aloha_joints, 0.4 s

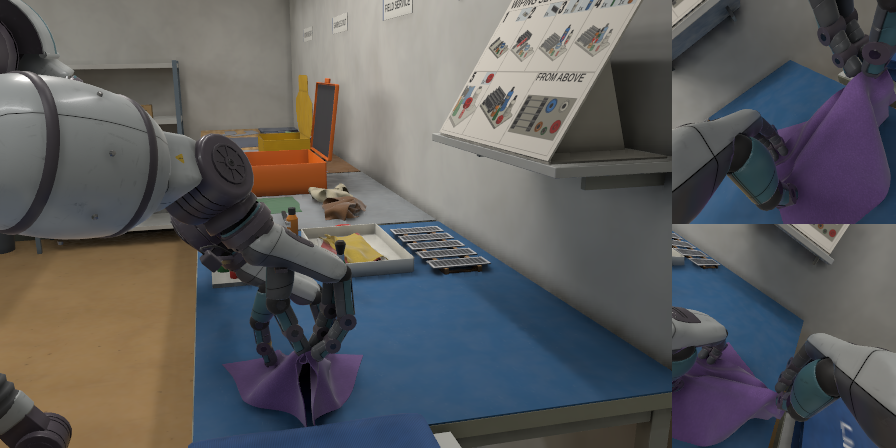R joints 90 84 -86 125 45 -49 56, 595 -393 114, 1 1 -100, 100 4 1, 0, tips 21 47 152, 30 65 154, 6 65 154. L joints 77 7 -84 102 16 -98 87, 587 -226 21, 1 0 -100, -100 -3 -1, 51, tips 21 -23 154, 30 -93 155, 6 -94 155. Torso joints 468. Base. Camera 512 -1118 455, 16 96 -25, 99 -17 -2
[1.340, 0.117, -1.468, 1.782, 0.273, -1.707, 1.522, 0.43, 0.021, -0.023, 0.154, 0.030, -0.093, 0.155, 0.006, -0.094, 0.155, 1.573, 1.464, -1.505, 2.179, 0.782, -0.853, 0.973, 0.00, 0.021, 0.047, 0.152, 0.030, 0.065, 0.154, 0.006, 0.065, 0.154, 0.468, 0.000, 0.000, 0.000]

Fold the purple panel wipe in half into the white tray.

[1.339, 0.117, -1.470, 1.780, 0.270, -1.705, 1.522, 0.22, 0.021, -0.031, 0.153, 0.030, -0.079, 0.155, 0.006, -0.082, 0.155, 1.573, 1.463, -1.505, 2.178, 0.783, -0.853, 0.972, 0.00, 0.022, 0.052, 0.150, 0.030, 0.061, 0.152, 0.006, 0.065, 0.153, 0.468, 0.000, 0.000, 0.000]
